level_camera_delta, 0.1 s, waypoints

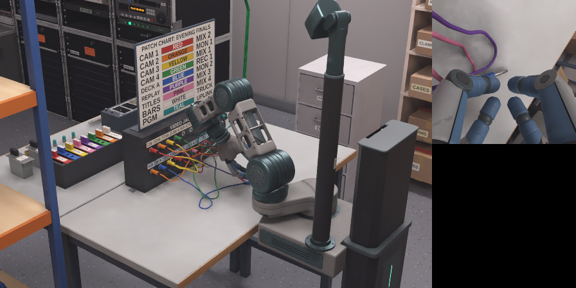R 125 1105 2104, 59 81 5, 63 -42 -65, 22, tips 0 -21 157, 20 0 157, 0 20 157, -20 0 157. Base. Camera 2016, 0 43 90, 100 0 0

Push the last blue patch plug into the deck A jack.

R500510499500500500501t500500500i500500500m500500500r500500500 B500500500
